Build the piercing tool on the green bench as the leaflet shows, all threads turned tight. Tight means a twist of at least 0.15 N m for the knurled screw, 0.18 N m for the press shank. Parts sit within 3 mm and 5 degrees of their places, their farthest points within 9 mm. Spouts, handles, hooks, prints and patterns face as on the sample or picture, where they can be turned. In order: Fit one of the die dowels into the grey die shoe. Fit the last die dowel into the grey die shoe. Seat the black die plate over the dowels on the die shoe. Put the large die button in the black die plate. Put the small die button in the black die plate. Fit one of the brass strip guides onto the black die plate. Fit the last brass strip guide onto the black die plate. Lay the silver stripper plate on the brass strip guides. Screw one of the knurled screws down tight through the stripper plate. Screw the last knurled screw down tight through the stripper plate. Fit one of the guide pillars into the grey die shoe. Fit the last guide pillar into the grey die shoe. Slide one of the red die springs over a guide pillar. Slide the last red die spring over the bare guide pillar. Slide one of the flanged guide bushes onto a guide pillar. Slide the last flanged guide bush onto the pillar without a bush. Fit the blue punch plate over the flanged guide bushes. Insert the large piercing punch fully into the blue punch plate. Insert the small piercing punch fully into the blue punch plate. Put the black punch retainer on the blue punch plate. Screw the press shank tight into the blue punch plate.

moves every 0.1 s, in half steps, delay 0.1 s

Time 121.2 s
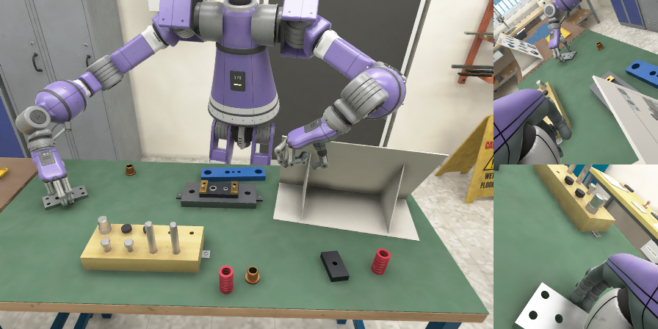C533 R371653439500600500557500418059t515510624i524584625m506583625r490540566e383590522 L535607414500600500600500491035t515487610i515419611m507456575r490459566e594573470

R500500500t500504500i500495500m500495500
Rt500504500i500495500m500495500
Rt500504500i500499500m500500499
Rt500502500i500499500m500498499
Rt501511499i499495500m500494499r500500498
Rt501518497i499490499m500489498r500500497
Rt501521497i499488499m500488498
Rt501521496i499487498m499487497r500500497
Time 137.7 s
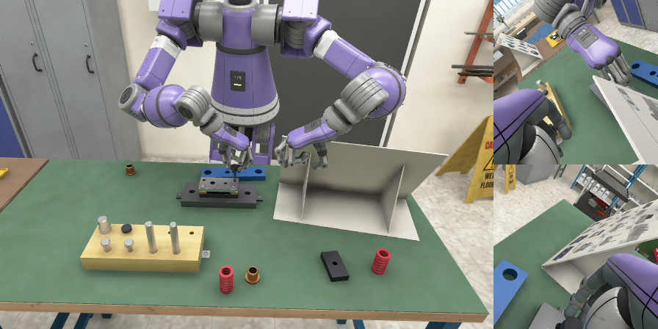C533 R495630448501600501600499500017t515529624i523562625m506562625r490543556e418602491 L535607414500600500600500492035t515487610i515419611m507456575r490459566e594573470

hold
hold
hold
R500502500
R500504500
R500508500
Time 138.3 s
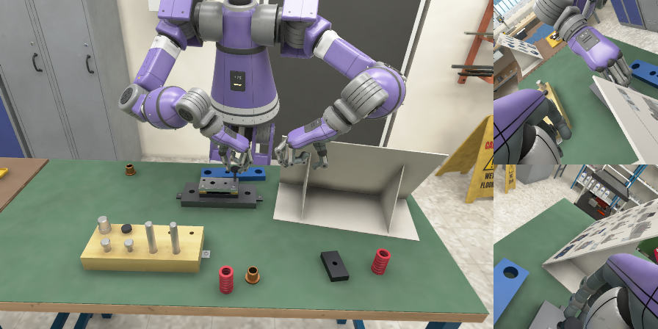C533 R495631448501600501600499500017t515529624i523562625m506562625r490543556e418602491 L535607414500600500600500492035t515487610i515419611m507456575r490459566e594573470

R500510500
R500512500
R500514500
R502518499
R502520499
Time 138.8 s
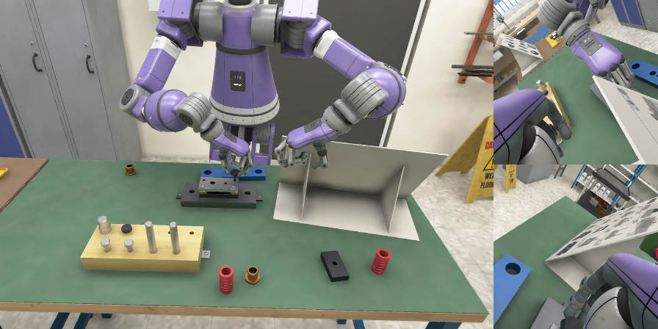C533 R495635448501600501600499500017t515529624i523562625m506562625r490543556e418603492 L535607414500600500600500492035t515487610i515419611m507456575r490459566e594573470

R500518500
R501516502
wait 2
R500502500
hold
Rt500507498m500497499
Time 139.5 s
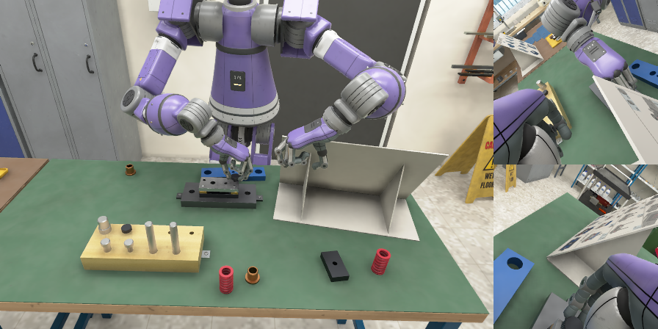C533 R495637448501600501600499500017t515529624i523562625m506562625r490543556e418604493 L535607414500600500600500492035t515487610i515419611m507456575r490459566e594573470

R506502499t500502500i500499500m500499500
R513500503498500501500t500499500i500501500m500501500
R520500521i500502500m500502500
R520502539t500500499i500503500m500503500
R487502536i500504500m500503500
R450500517t501502499m500503500
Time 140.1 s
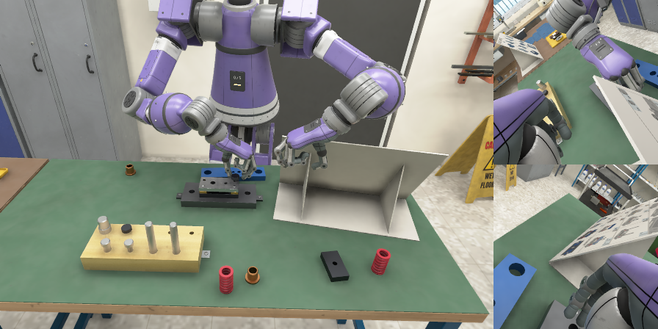C533 R498637453500600500600500500023t514525624i523563625m506563625r490543556e417606496 L535607414500600500600500491035t515487610i515419611m507456575r490459566e594573470

R461500482t500501500i500503500m500503500r500498504
R494500454i500502500r500499505
R500500430r500499505
R492502432r500499504
R517502462
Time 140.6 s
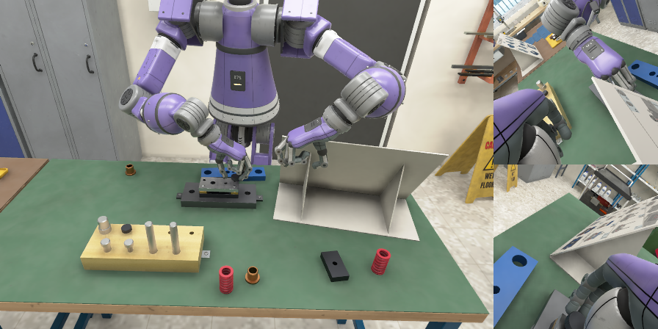C533 R492637443501600500600499500028t515526624i524573626m506568625r490541561e418603491 L535607414500600500600500492035t515487610i515419611m507456575r490459566e594573470

R549502500i499494499
R537500528r500500502
R504500543i500499500m501500500r500500502
R497500551i500501500r500500502
R507500553t506502500i500501500
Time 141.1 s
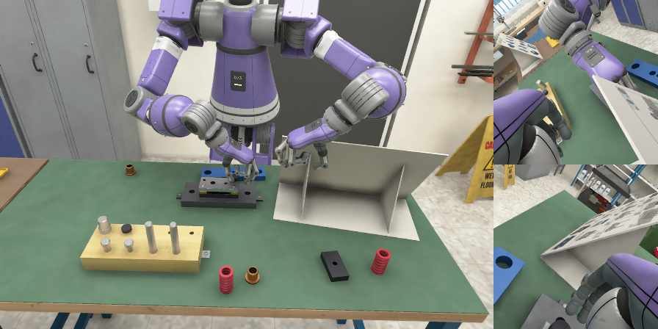C533 R497637447500600500600500500029t509522624i523567625m506567625r490540564e419605493 L535607414500600500600500491035t515487610i515419611m507456575r490459566e594573470

R484500540t507506500r500500501
R452502516t504505500
R461502482t501501500
R494500454t499500500r500500501
R499500433m499498500
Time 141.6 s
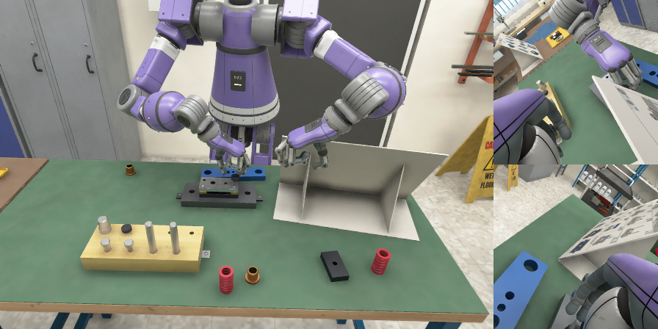C533 R492637452501600500600499501028t516527624i523568625m508572626r490540565e415604495 L534607414500600500600500492035t515487610i515419611m507456575r490459566e594573470

R493502434m498493499
R517502462
R548500498i499493499m500499500
R537500528i500498500
R504500543m500501500
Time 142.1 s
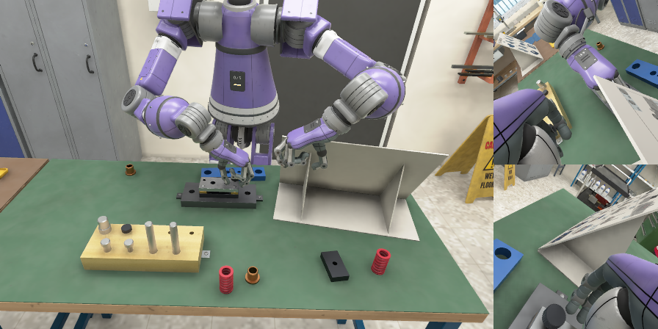C533 R498637443501600500600499500026t515526624i523567625m506567625r490540566e422603490 L534607414500600500600500491035t515487610i515419611m507456575r490459566e594573470

R499500550
R507500553
R483502540t506506500
R451502514t503505500
R461500482t500501500
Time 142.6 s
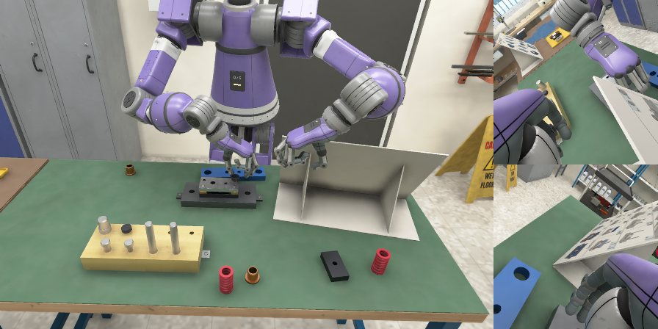C533 R493638454500600500600500500026t516526625i523567625m506568625r490540566e414605497 L535607414500600500600500492035t515487610i515419611m507456575r490459566e594573470

R496500453
R499500433
R491502435m499492498
R518502464
R548502498i499493499m500499500
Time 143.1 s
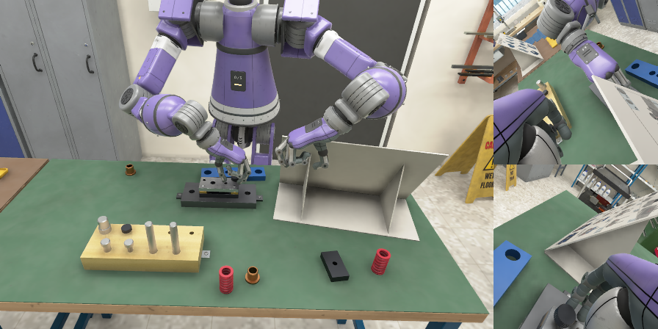C533 R494638442500600501600500500026t515526625i524569626m506567625r490540566e419602490 L535607414500600500600500492035t515487610i515419611m507456575r490459566e594573470

R536500526m500501500
R504500543i500499500
R500500552i500501500
R509500552t505503500
R483500538t505507499
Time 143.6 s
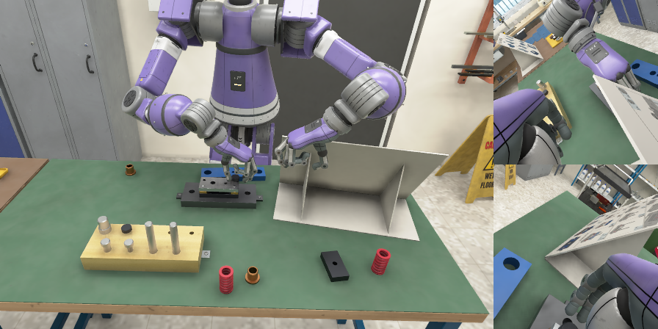C533 R498638450500600500600500500032t512520625i524567625m506568625r490540566e419605494 L534607414500600500600500491035t515487610i515419611m507456575r490459566e594573470

R449502515
R461502482t501501500
R494500454t499499500
R501500432t499499500
R493502434m499492498
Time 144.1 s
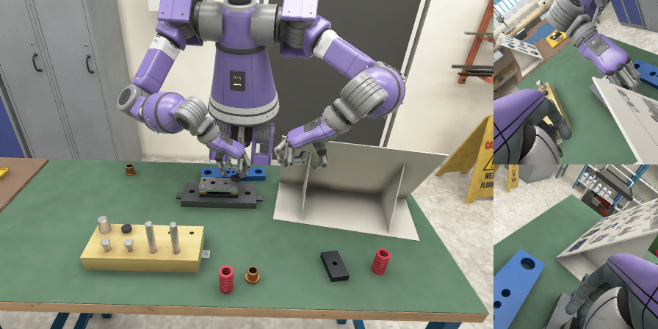C533 R493638448501600500600499500030t515526624i524569626m507573626r490540566e417603493 L535607415500600500600500492035t515487610i515419611m507456575r490459566e594573470

R517502462i499495499
R548500498i499493499m500499500
R537500528i500498500
R504500543
R499500550i500501500
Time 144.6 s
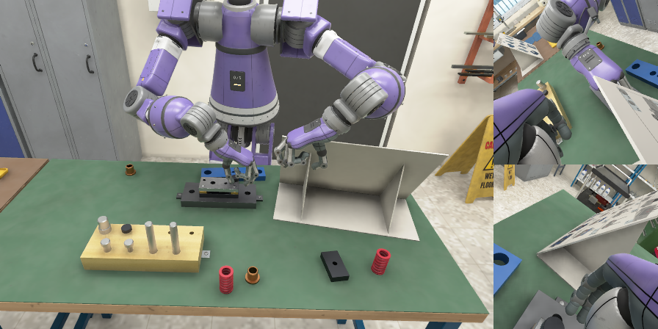C533 R498638445500600500600500500027t512525624i524567625m506567625r490540566e420604492 L535607414500600500600500491035t515487610i515419611m507456575r490459566e594573470

R507500553t506503500
R484500540t506506500
R452502516t503505500
R461502482t500501500
R493500452t499500500
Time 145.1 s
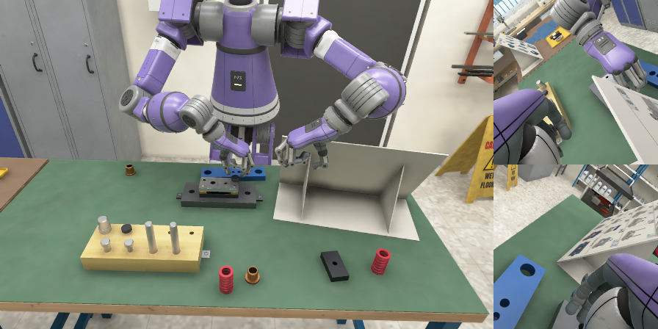C533 R492638453500600500600500500026t516527624i523568625m506568625r490540566e414605497 L535607414500600500600500492035t515487610i515419611m507456575r490459566e594573470

R499500433
R493502434m499493498
R517502462m500496499
R547502496i499493499m500499500
R537500528
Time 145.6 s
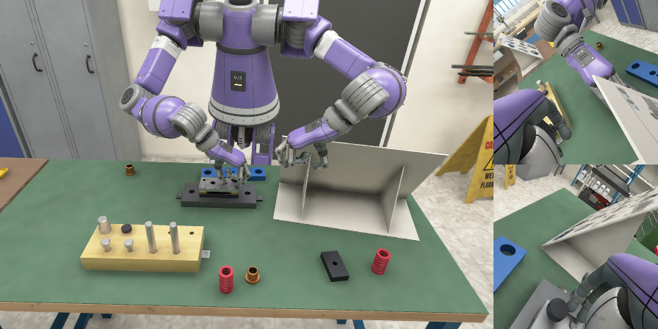C533 R495638442501600501600499500026t515526624i524568625m506567625r490540566e421603490 L534607414500600500600500491035t515487610i515419611m507456575r490459566e594573470

R504498543i500499500m500501500
R500500552
R507500553i500501500
R483500545t511504500
R453500522t511508499
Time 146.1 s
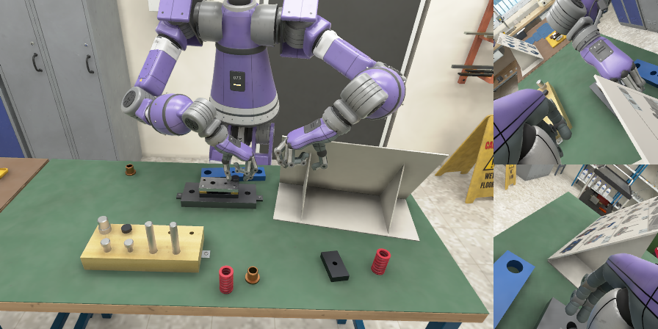C533 R497638453500600500600500500028t514524625i524567625m506568625r490540566e417605495 L535607414500600500600500491035t515487610i515419611m507456575r490459566e594573470

R462502483t503503499
R495502455t499500500
R510500459m499498500
hold
Rm498494499
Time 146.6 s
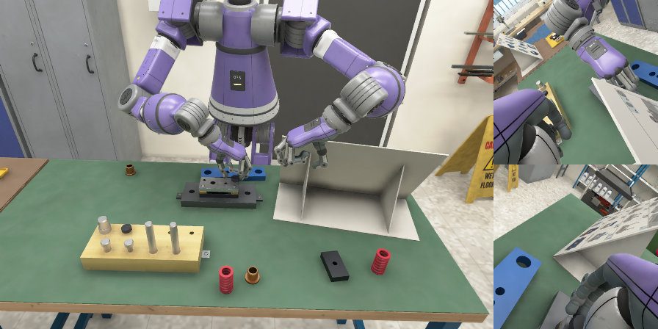C533 R493638448501600500600499500028t516526624i524568625m507571626r490540566e416604494 L535607414500600500600500492035t515487610i515419611m507456575r490459566e594573470

hold
Rt499502500i500501500m500497499
R505502497t500504500m500498499
R511502499t500504500m501498499
Rt500504500
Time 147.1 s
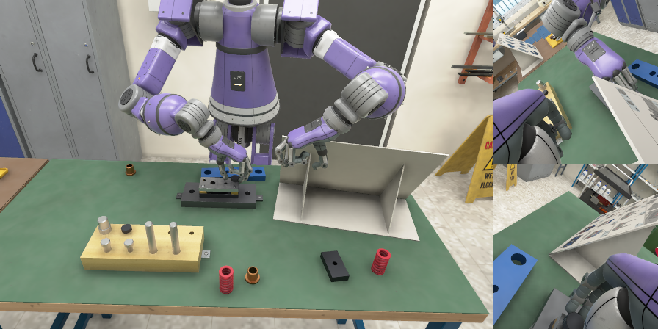C533 R494638448500600500600500500026t515528624i524569625m506569625r490540566e417604493 L535607414500600500600500492035t515487610i515419611m507456575r490459566e594573470

Rt500504500
hold
R503500501500502500500i500499500m500498500
R503500501500520500500t501511496i499494499m499494498r500500498
R503500501500538500500t502522492i498489497m499489496r500500497
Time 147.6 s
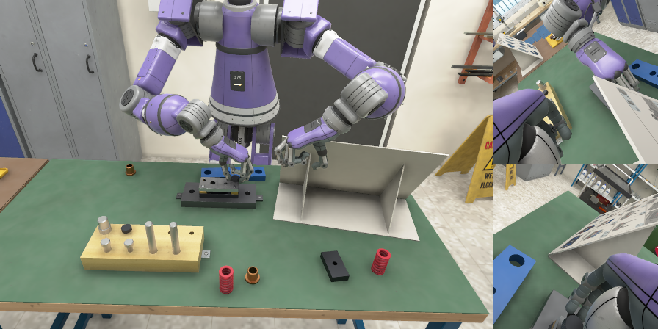C533 R495638448500600500600500498023t515530625i524569625m507567625r490540566e417605494 L535607414500600500600500492035t515487610i515419611m507456575r490459566e594573470

R503500501500548500500t503529488i498486496m499487495
R503498501500550500500r500500497
R504498500500552500500t506528488i499489497m500487495r500500497
R504498498500550500500t508528488
R503498496497552499500t510528488m499486494r500500497
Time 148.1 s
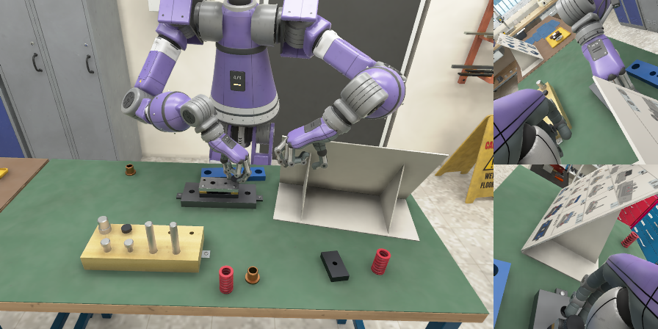C533 R495638448500600501590501456016t510533623i524562624m506565624r490540561e417610501 L535607414500600500600500492035t515487610i515419611m507456575r490459566e594573470

R503498496497552499500i498492497
R503498496500552500500
R502498495500550500500t511528488r500501498
R500498496498550501500
R500498496498550501500t514529488r500501498
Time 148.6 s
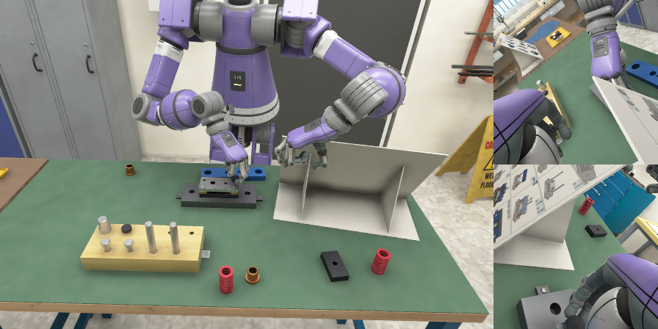C533 R495638448500600500558500418015t508534623i524562624m506565624r490541558e423616508 L535607414500600500600500492035t515487610i515419611m507456575r490459566e594573470

R500498496498538501500
R500498496500528500500t516528488i498491497r500501499
R499498494500522500500
R499498494498520501500t518528487r500501499
R500500500500498500500
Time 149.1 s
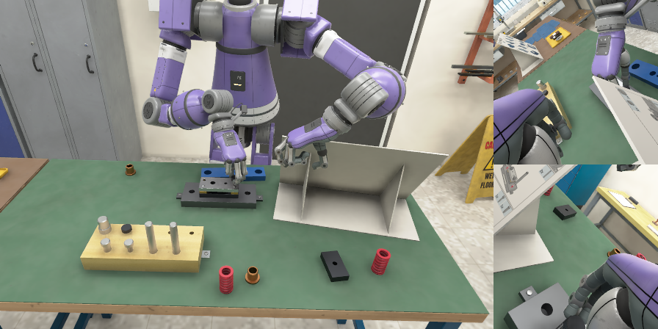C533 R495639448500600500536500407014t507534623i524561624m505565624r490542556e429619511 L535607414500600500600500492035t515487610i515419611m507456575r490459566e594573470

Rt519529487
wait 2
Rt519528487i497490496
Rt515523491i498492497m500488495
R501500497t507509498i499497499m500495499
R500496496498500501500t500499500i500501500m500501500
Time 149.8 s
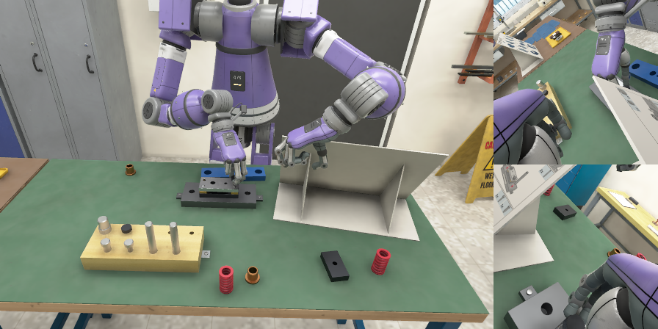C533 R495638448501600501541500409015t508533623i525562624m505565625r490543556e428618510 L535607414500600500600500492035t515487610i515419611m507456575r490459566e594573470

R498482496t500499500
R497464495t501499499i500502500m500502499
R484458486500502500500t501499500i500502500m500503500
R466466473t502491501i500508501m500507501r500499503
R445476459501504502500t504485501i500514501m500512501r500499505
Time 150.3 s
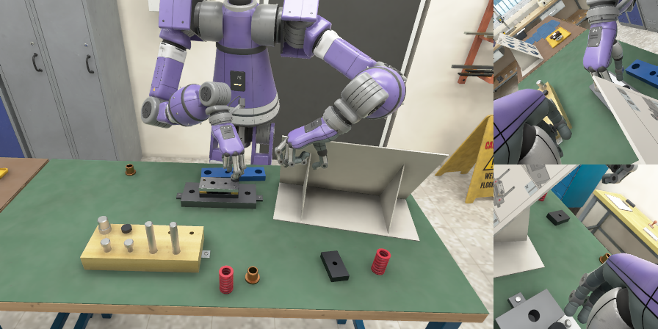C533 R492631445500600500541500409022t509530623i525566624m505569624r490543556e426616506 L535607414500600500600500492035t515487610i515419611m507456575r490459566e594573470

R431480445500506500500t505487501i499511501m501510501r500499505
R422486439500506500500m501505500r500499506
R418490436500506500500t503497500m501500500r500499505
R417492435500506500500m500499500r500499504
R418494436500506500500t501499500r500499503
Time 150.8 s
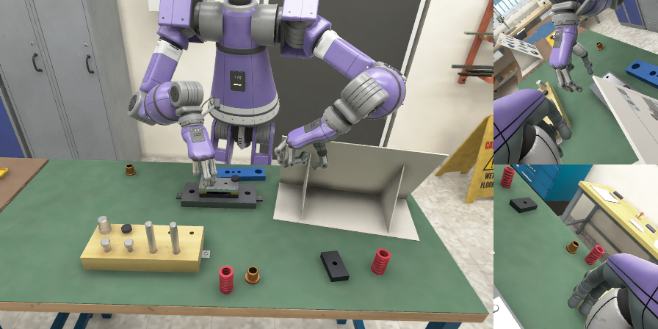C533 R469627427500600500535500406045t515517624i524577625m506577625r490540565e417610502 L535607414500600500600500492035t515487610i515419611m507456575r490459566e594573470

R417498435498506501500
R419500434498506501500r500500501
R417502435500506500500
R417504435500506500500
R418508436500506500500
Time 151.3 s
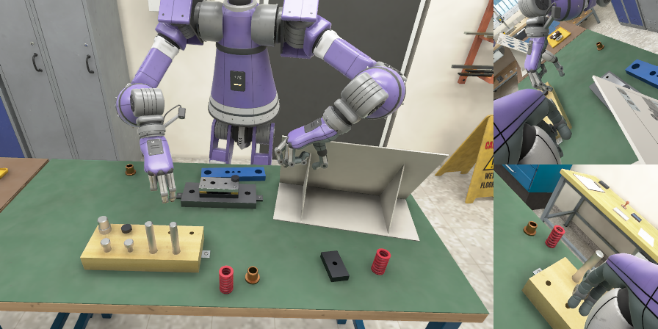C533 R449627411500600501531500405045t515517624i524577625m506577625r490540566e410603497 L535607414500600500600500492035t515487610i515419611m507456575r490459566e594573470

R421512437498506501500
R431516445498504501500
R440518454498504501500
R459524469
R477528482
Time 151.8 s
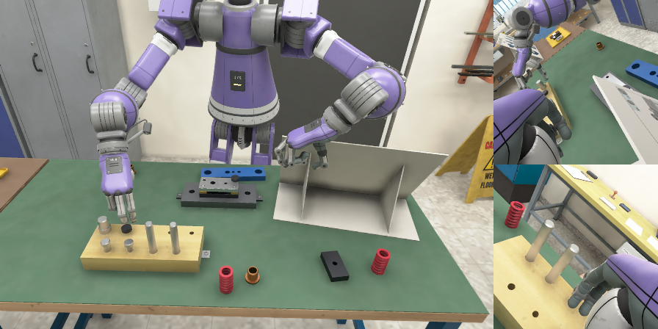C533 R432632398500600500527500404045t515517624i524577625m506577625r490540566e409598492 L535607414500600500600500492035t515487610i515419611m507456575r490459566e594573470

R492520493500502500500
hold
hold
hold
R500512500t500505500i500495500m500495500
R499524498
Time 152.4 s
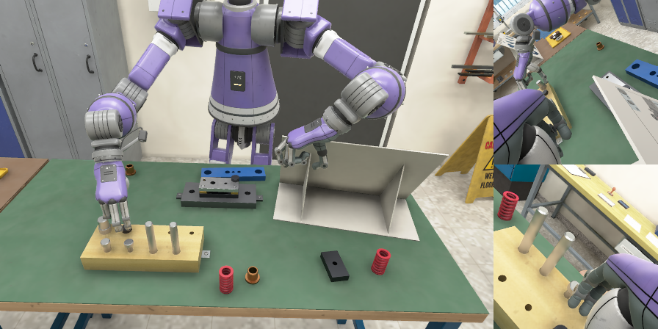C533 R431635397500600500526500404045t515517624i524577625m506577625r490540566e410598492 L535607414500600500600500492035t515487610i515419611m507456575r490459566e594573470

R502532499m500495500
R502528499t500504500i500496500m500495500
R500522500t500503500i500496500m500495500
R498514501t500503500i500496500m500495500
R500506500t500504500i500496500m500495500
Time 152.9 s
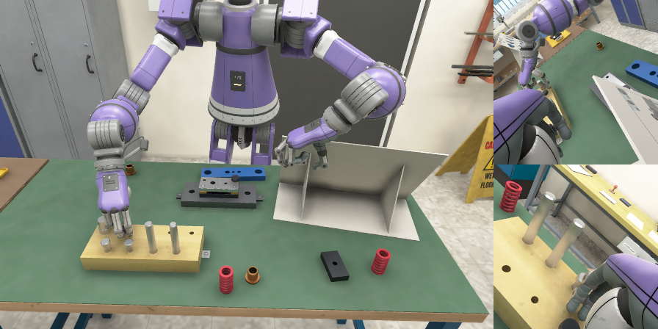C533 R431642397500600500526500404030t515523624i524569625m506568625r490540566e411600493 L535607414500600500600500491035t515487610i515419611m507456575r490459566e594573470

Ri500496500m500495500
Rt500504500i500496500m500495500
Rt500504500i500496500m500495500
Rt500504500i500496500m500495500
Rt500499500i500496500m500500499
